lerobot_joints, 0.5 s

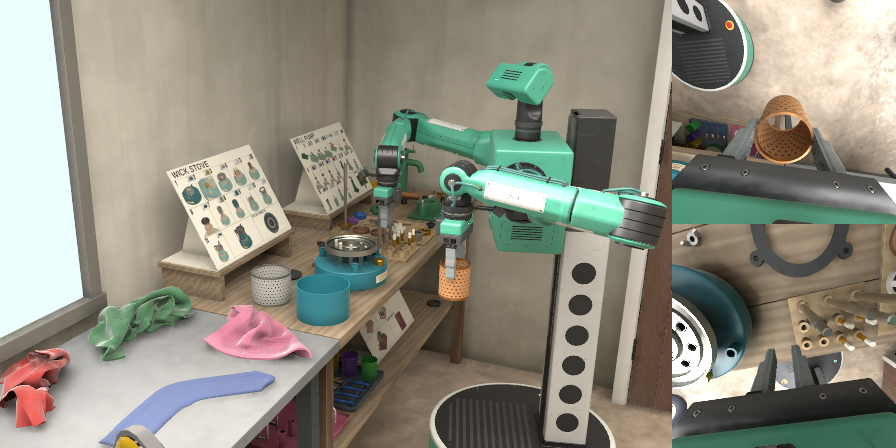R joints 99 31 -97 120 -84 84 106, 451 -66 914, 1 0 -100, -29 -96 0, 21. L joints 78 121 -62 137 107 -98 4, 238 504 993, -1 0 -100, 26 97 0, 68. Torso joints 542. Base. Camera 256 2037 1570, 16 -94 -30, -99 -17 0
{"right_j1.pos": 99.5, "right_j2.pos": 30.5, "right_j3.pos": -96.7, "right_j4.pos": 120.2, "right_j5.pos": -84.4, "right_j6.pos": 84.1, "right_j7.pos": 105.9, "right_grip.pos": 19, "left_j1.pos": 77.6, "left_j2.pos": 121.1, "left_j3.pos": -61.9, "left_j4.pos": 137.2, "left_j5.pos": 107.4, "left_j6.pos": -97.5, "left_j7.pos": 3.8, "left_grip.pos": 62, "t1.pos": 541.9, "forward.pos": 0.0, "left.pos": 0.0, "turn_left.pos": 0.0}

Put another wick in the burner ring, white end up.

{"right_j1.pos": 96.1, "right_j2.pos": 42.0, "right_j3.pos": -100.1, "right_j4.pos": 127.9, "right_j5.pos": -90.3, "right_j6.pos": 82.5, "right_j7.pos": 102.5, "right_grip.pos": 19, "left_j1.pos": 77.5, "left_j2.pos": 121.1, "left_j3.pos": -62.0, "left_j4.pos": 137.1, "left_j5.pos": 107.3, "left_j6.pos": -97.5, "left_j7.pos": 3.7, "left_grip.pos": 53, "t1.pos": 542.1, "forward.pos": 0.0, "left.pos": 0.1, "turn_left.pos": 0.0}
